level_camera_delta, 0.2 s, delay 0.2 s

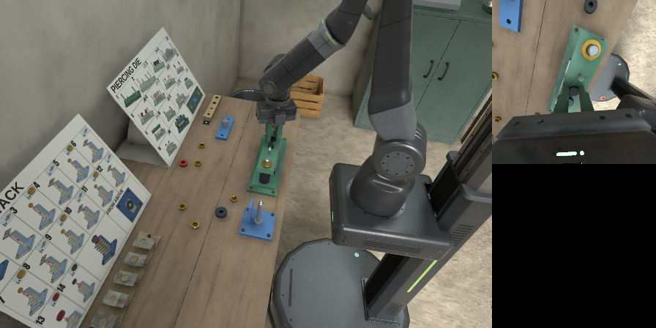R 124 669 805, 2 100 -1, 97 -1 22, 18. Base. Camera 775, 4 70 71, 100 -6 0

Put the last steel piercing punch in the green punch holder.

R500503500500482501491 B500500500
